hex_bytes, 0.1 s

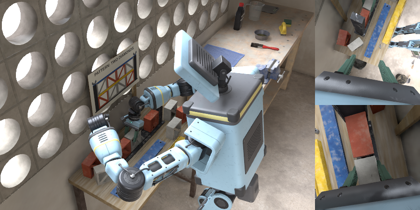R -139 1366 1424, -18 94 -28, -85 0 53, 50. L -210 1142 1123, 12 96 27, 92 0 -38, 68. Base. Camera 1453, 1 62 78, 100 -1 0

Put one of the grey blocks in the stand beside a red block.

8137FC80E800800800A35800800800800800800622800800800
